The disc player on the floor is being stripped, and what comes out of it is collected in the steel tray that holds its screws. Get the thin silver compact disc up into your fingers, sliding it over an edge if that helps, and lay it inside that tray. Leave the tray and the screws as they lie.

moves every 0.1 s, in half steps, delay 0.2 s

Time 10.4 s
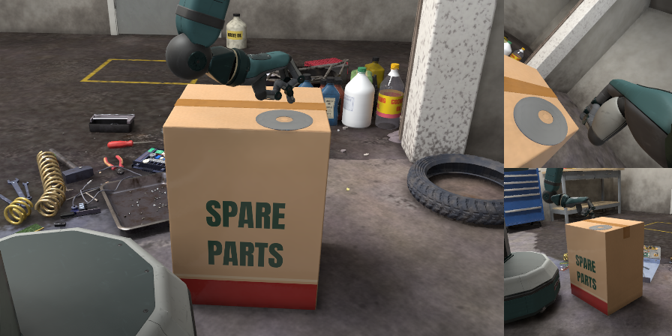C526 R520572481550582526573443538000t521544580i517548624m506544575e493458463

R499510512500498500500
R497522524500494500500
R496532538500492500500
R497536546500490500500
R497538548500490500500
R497538544500490500500
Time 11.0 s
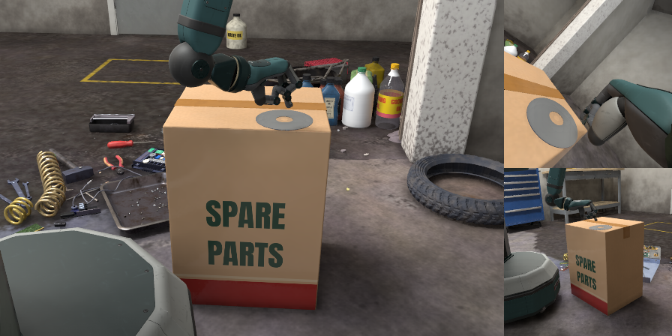C526 R520577487549582528571443541000t521544580i517547624m506544575e492462465

R497532528
R497524512
R498518504
R498514502
R500506502500500500500
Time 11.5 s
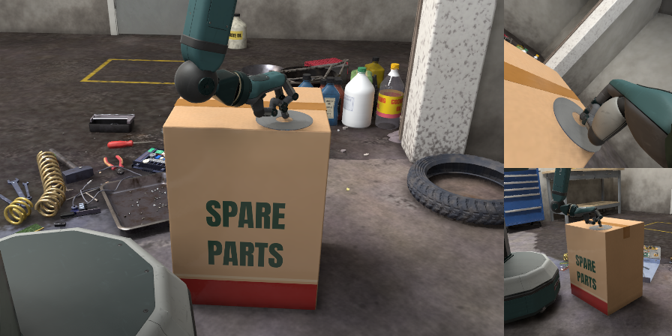C526 R519585494547582531569443545000t521544580i517547624m506544575e489470470

hold
hold
R499504488500502500500
R499504476500504500500
R496502463500506500500i500499500
R495502455498508502500
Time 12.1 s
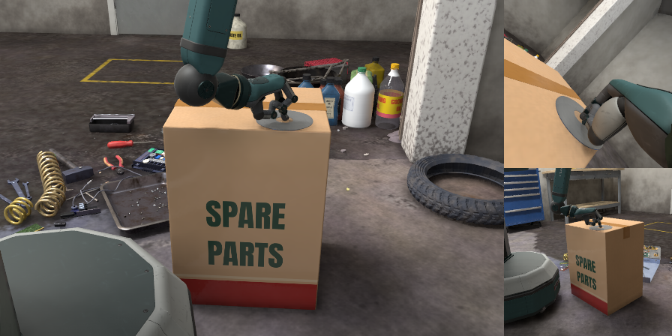C526 R519586494548582531569443544000t521544580i517549625m506544575e489472470

R497502457498508502500
R498500466500506500500
R498488480500504500500
R499472490i500499500
R501454492500502500500
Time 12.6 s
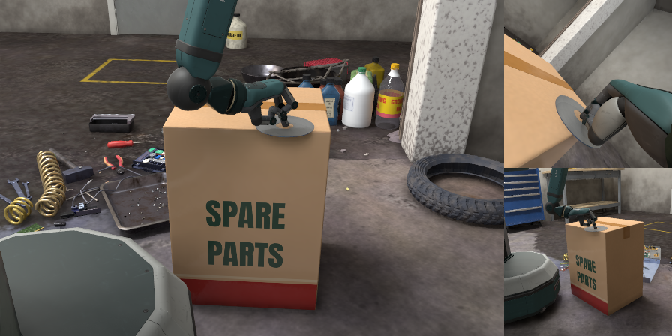C526 R518586484549582528572443540000t521544580i517548625m506544575e492473465

R501444488i500501500
R499450488500502500500
R499462490500502500500
R501480494
hold
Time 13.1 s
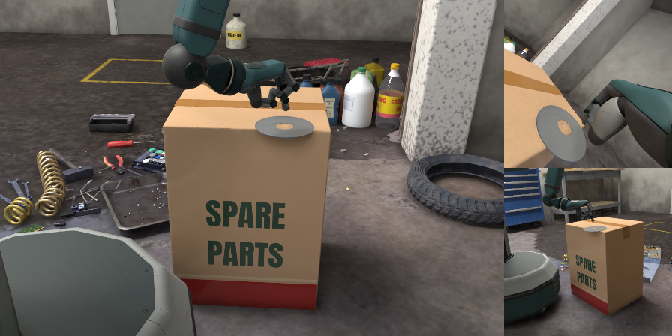C526 R518575481550583527573444539000t521544580i517547624m506544575e493462464

R500500500
hold
Ri500498500
Rt499500508i499507502m500500504
Rt498491529i499527505m499502520
Rt495467542i501542503m498522541
Rt495449534i502544499m498555544
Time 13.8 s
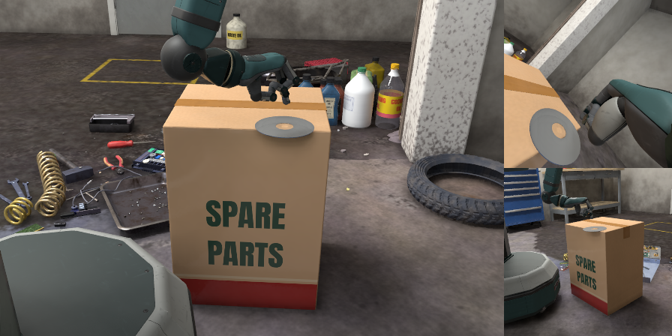C526 R518572481550582526573443539000t521545582i517549625m506544576e493460463

Rt497455515i503527497m499553528
Rt498472500i502521495m500536508
Ri503511497m500518500
Rt500495499
Rt500502500i501499500m500498500
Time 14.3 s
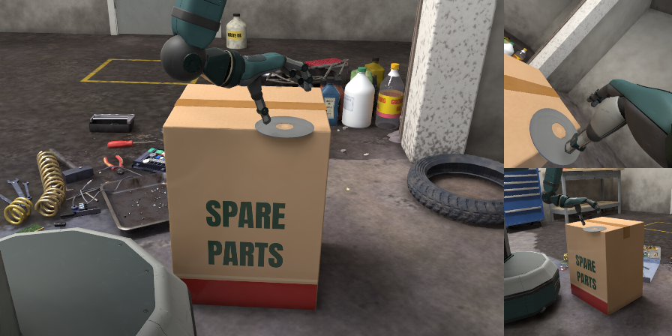C526 R518572481550582526573443539091t516493624i519599626m504597626e493460463

R500500498508504505500t500516501i500488501m500489500
R499502492515508510500t500513501i500486501m500489500
R498506486526516517500t500511501i500489500m500488500
R496508481537522526500i500490500m500488500
R496510479545526529500t500503498i500490500m500488500
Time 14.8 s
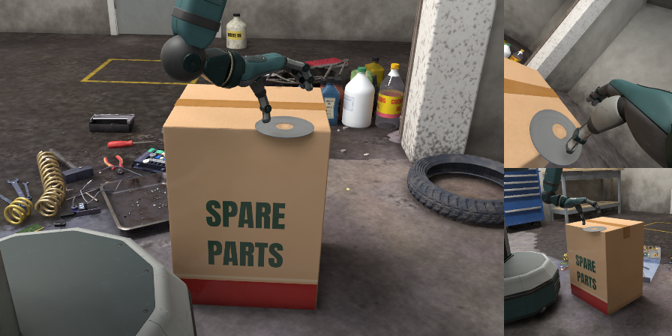C526 R518573480548583529576444534080t515499626i521593626m504596625e493460463

R494510479547528529500t500507499i500490500m500488500
R494512477549530529500t500510500i500489500m500488500
R495512475549530531500t500511500i500490500m500495500
R494514477547530529500t500511500i500494500m500494500
R492514477547532529500t500506500m500499500
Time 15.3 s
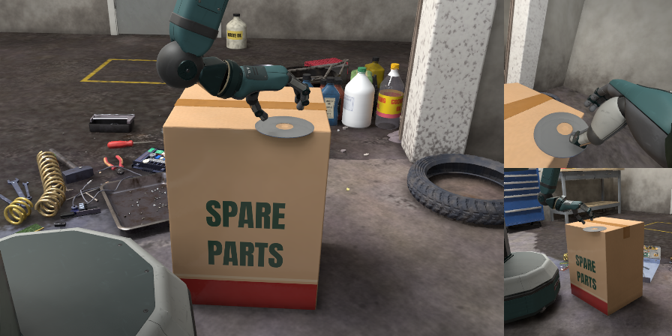C526 R516575476536578552592461494053t515510624i521578626m504577626e496463458

R492514477549532527500t500508499i500492498m500494499
R492512477549532527500t500504500i501499500m500498500
R492514477547532527500t500509499i500494499m500496499
R490516479547532527500t500501500i500503500m500501500
R492514481550534525500t500499500i500503500
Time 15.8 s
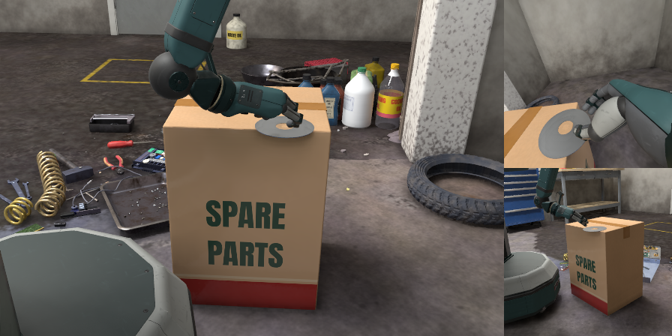C526 R514578472535561571592493461033t515521624i521568625m504571625e497467455

R492514483550534525500
R492516483548534525500
R492516485548534525500
R491514487547534527500
R491514489547534527500
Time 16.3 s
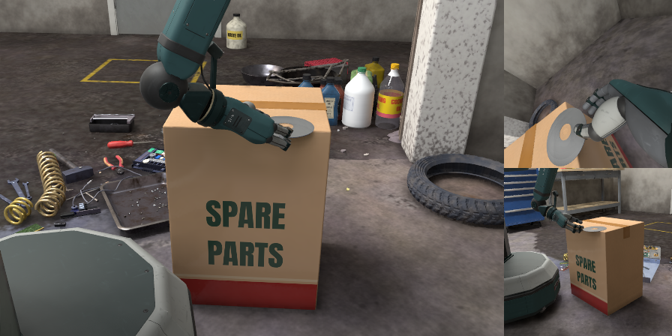C526 R512581467547534581570541442033t515523624i521571625m504571625e497472453

R493514491548534525500
R493516493548536525500
R493516493547536527500
R494514495547536527500
R496512500546536525500
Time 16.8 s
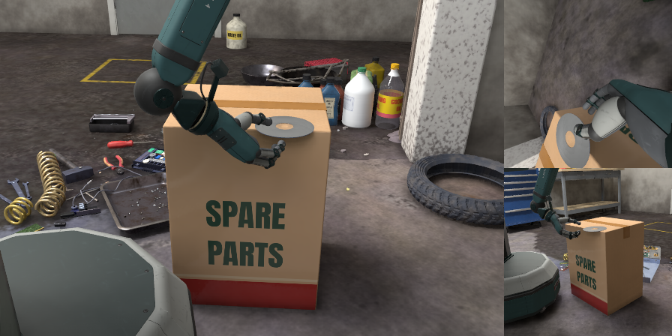C526 R511584464566514574537579452033t515523624i521571625m504571625e497475454

R498512502544534525500
R498510504536528522500
R498508502527522515500
R498504502515512510500
R500502502506504505500
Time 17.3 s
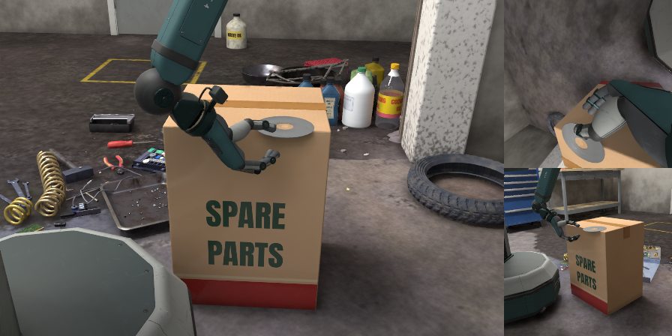C526 R510587463584506554506598481033t515523624i521571625m504571625e495475458

hold
R500500500500500500500
Rt500502500i500499500m500498500
R504500504t500504500i500496500m500495500
R507500511500498500500t500504500
R514500520500496500500t500504500i500496500m500495500
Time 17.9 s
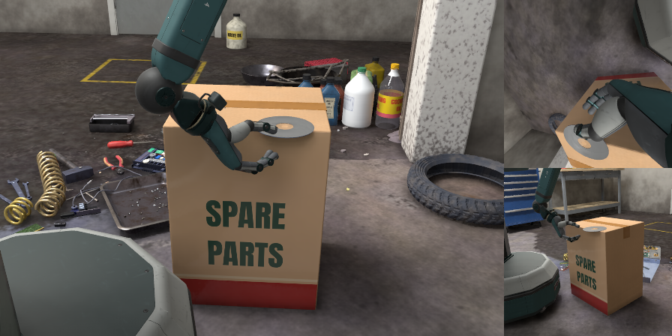C526 R510588463587506549500599488033t515523624i521571625m504571625e495475459

R519500526500496500500t500503500i500496500m500495500
R521502528500494500500t500503500i500496500m500495500
R523502531500494500500t500503500i500496500m500495500
R519500526t500504500i500496500m500495500
R514500520500496500500i500496500m500495500
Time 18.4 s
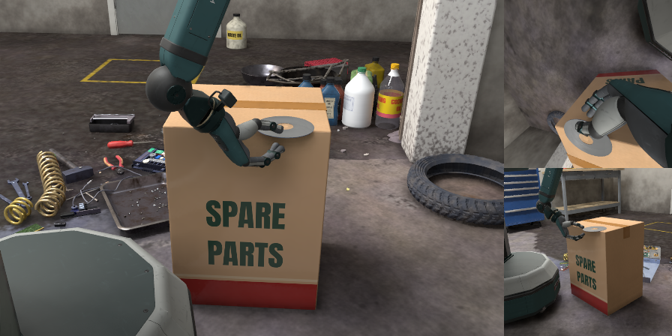C526 R514588468585506552501599488020t515529624i521565625m504563625e494473461

R507500513t500504500i500496500m500495500
Rt499504500i500495500m500495500
Rt499504500i500495500m500495500
Rt500504500i500495500m500495500
Rt500504500i500495500m500497500
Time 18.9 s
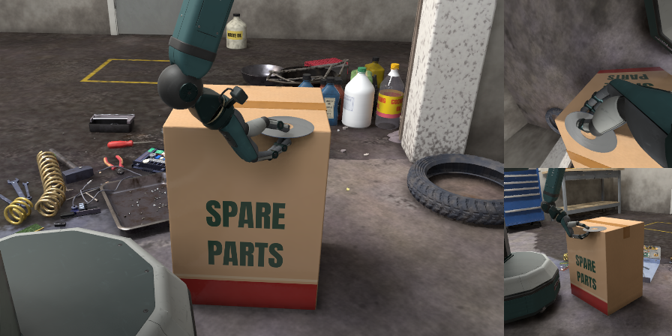C526 R517588473584506554501599488008t515534624i521558625m504555625e493472463

Rt500504500i500495500
Rt500504500
Rt501505498i500497498m500497498
Rt501512495i499492496m500495497
Rt502519492i499488494m501492496
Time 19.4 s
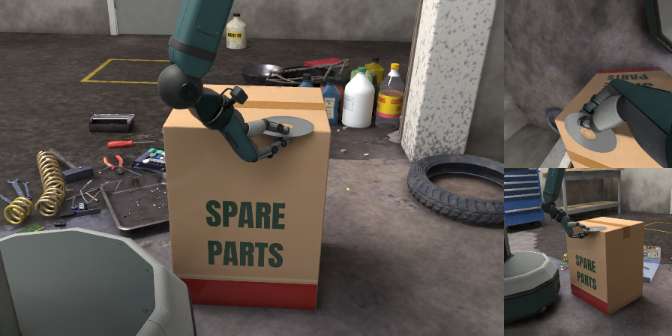C526 R517588473584506554501599488000t515538625i521552626m504551626e493472463

Rt502519492
R500490500500500502500i499488495
R500478500498500504500
R500460504495498508500
R497446514495496512500
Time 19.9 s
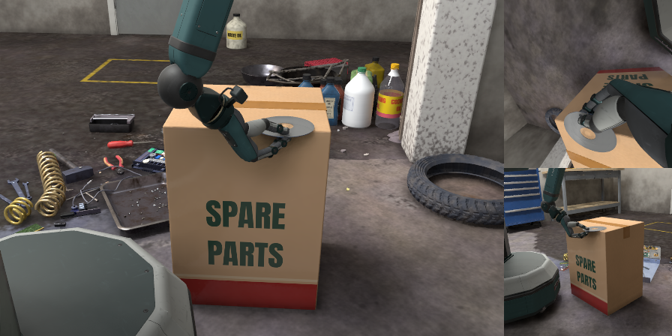C526 R517587473584506554501599487000t516540624i522551625m505550625e493471463

R492442535490490519500
R485448561485484525500
R481454578483480526500
R479460586483478528500
R476464592481478528500
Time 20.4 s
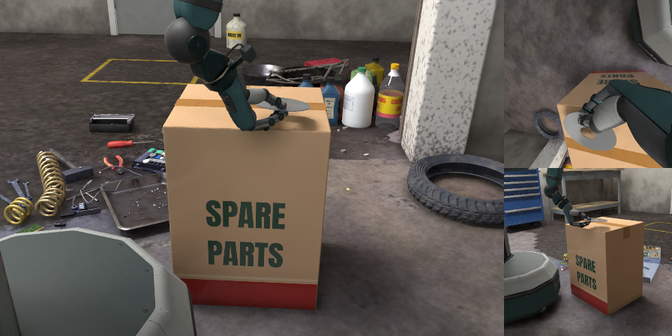C526 R515576480578522559489597479000t516540624i522551625m505550625e489450468

R474464596481478526500
R469468599481476524500
R461472604480474522500
R454480608482474518500
R448486607487474513500
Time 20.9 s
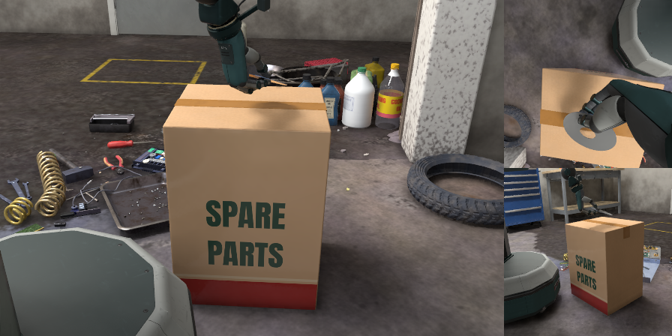C526 R507567503558549566473587459000t516540624i522551625m505550625e475429476

R442492604489474509500
R439498602491476507500
R435504598496476504500
R433506595498476502500
R432508593500478500500
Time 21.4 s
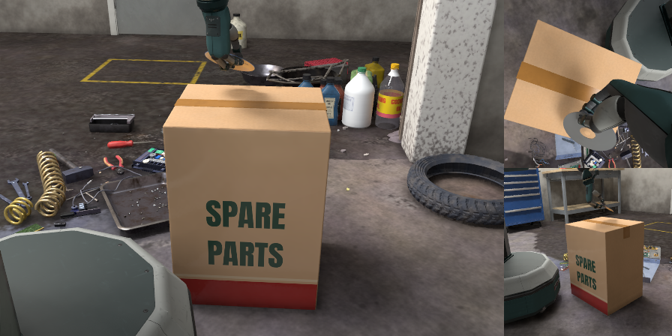C526 R492564530536563569475578442000t516540624i522551625m505550625e460426487

R430512593502478500500
R428512591502478498500
R428512589502480498500
R428516587502480500500
R426520589502480500500
